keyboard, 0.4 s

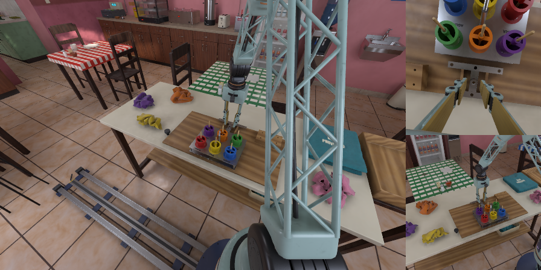R 173 622 753, 0 100 0, -88 0 47, 43. Base. Head -22 44. Camera 700, 0 70 71, 100 0 0

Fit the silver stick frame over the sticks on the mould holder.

> f31 w1
